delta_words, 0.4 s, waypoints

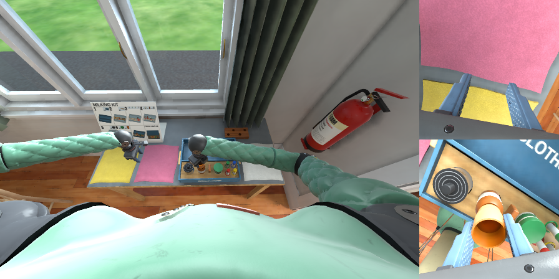R -48 736 311, 0 100 0, 70 0 72, 41. L -438 800 378, 0 100 0, 1 0 -100, 50. Base. Head 0 57. Camera 901, 0 84 54, 100 0 0

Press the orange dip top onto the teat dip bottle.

R down 8 close 10 B500500500 E500500
